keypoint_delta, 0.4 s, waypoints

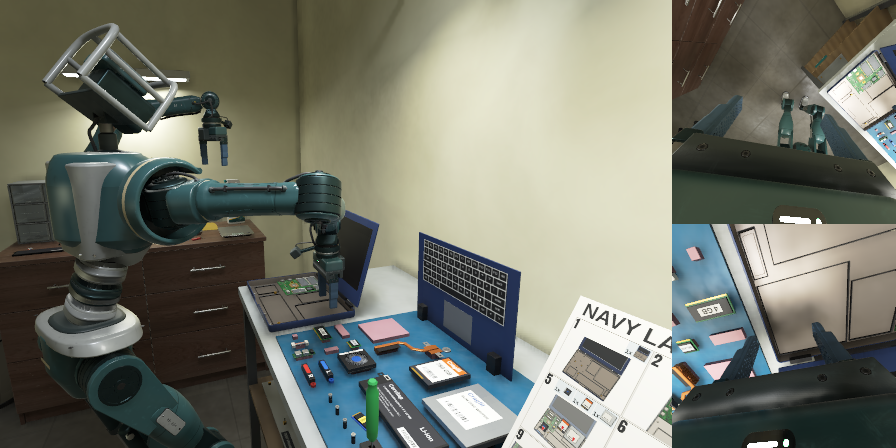R -25 428 1010, 0 100 1, -36 -1 93, 75. L -436 84 1428, 0 100 0, 77 0 -64, 110. Base. Camera 490, 0 21 98, 100 1 0

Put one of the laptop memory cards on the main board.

R518501408501499497502500498 L500500500 B500500500
